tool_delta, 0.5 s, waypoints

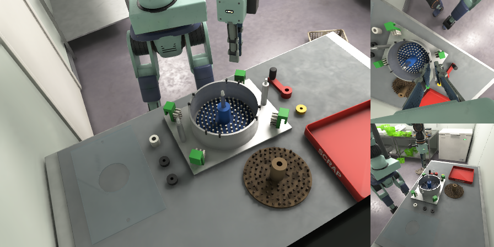R 59 529 618, 0 100 0, 36 0 93, 16. Base. Camera 1578, -12 80 59, 99 14 0

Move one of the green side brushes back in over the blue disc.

R500529553499499497525 B500500500
